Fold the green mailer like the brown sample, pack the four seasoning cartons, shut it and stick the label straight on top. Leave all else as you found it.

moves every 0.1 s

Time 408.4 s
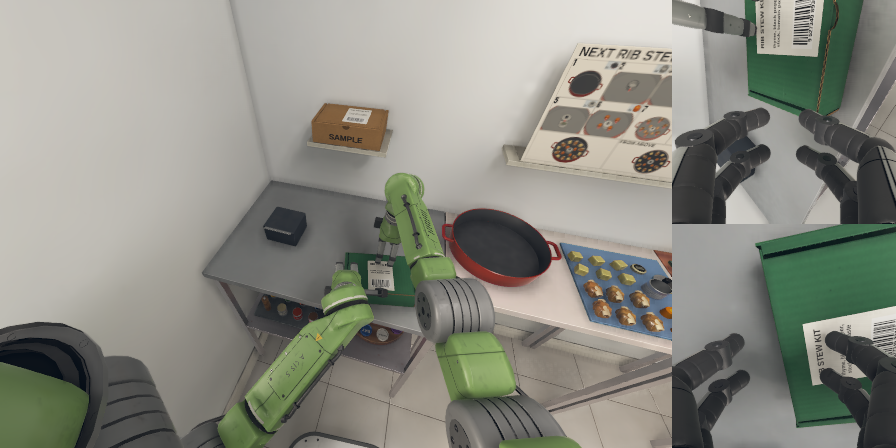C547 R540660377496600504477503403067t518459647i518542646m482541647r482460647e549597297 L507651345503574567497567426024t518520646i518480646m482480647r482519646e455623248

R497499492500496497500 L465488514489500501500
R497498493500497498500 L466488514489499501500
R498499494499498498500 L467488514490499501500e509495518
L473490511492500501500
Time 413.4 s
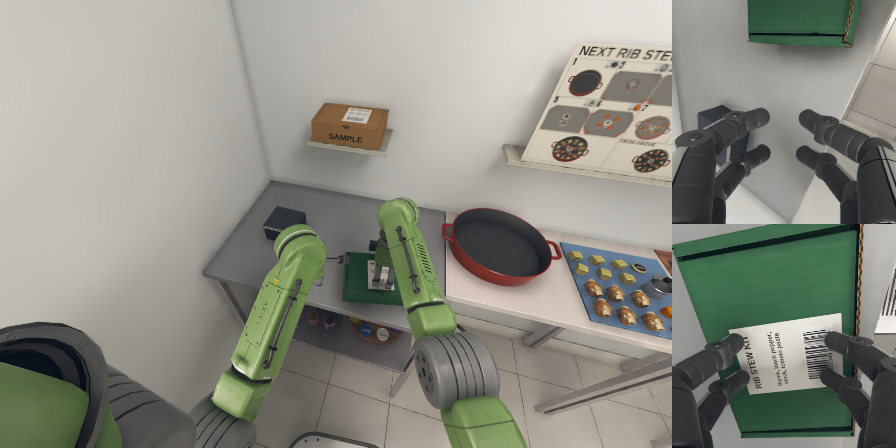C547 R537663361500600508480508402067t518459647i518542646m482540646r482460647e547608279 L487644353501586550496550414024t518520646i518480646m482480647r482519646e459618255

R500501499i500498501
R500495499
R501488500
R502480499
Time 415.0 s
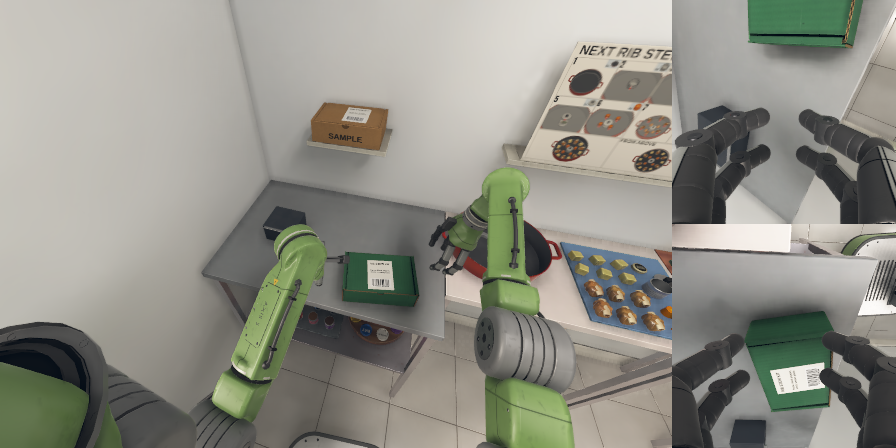C547 R573643359476597505480500402066t518459647i518540647m482541647r482460647e567595282 L487644352501587550496550414024t518520646i518480646m482480647r482519646e458618255

hold
hold
hold
hold
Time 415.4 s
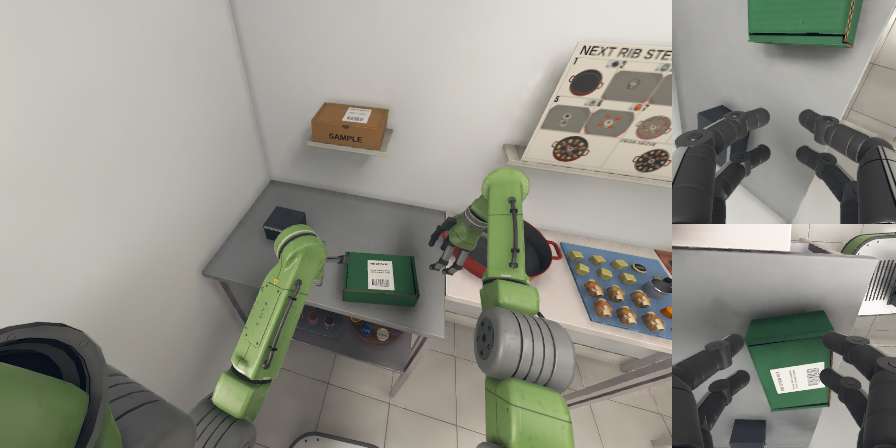C547 R573642359476597505480500402066t518459647i518540647m482541647r482460647e567595282 L487644352501587550496550414024t518520646i518480646m482480647r482519646e458618255

R499500499
hold
hold
hold
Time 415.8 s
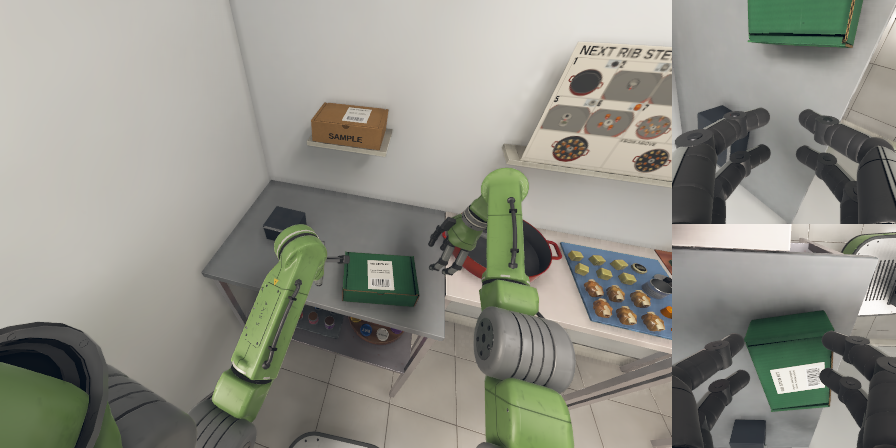C547 R572643359476597505480500402066t518459647i518540647m482541647r482460647e567595282 L487644352501587550496550414024t518520646i518480646m482480647r482519646e458618255

hold
hold
hold
hold
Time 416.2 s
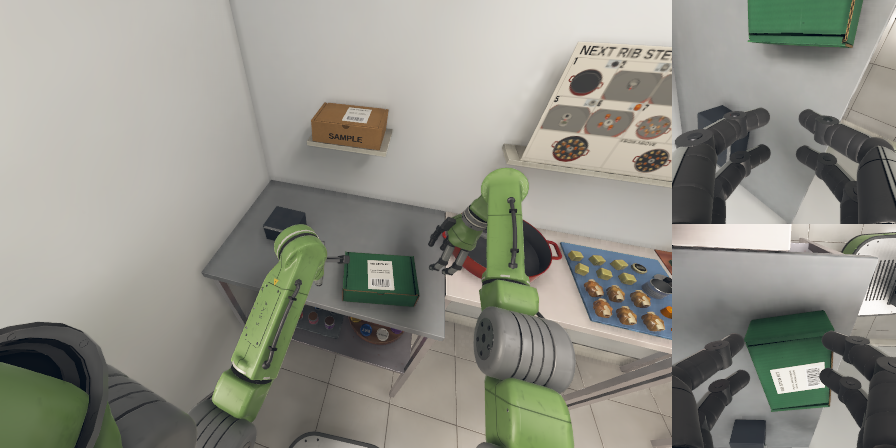C547 R572643359476597505480500402066t518459647i518540647m482541647r482460647e567595282 L487644352501587550496550414024t518520646i518480646m482480647r482519646e458618255

done
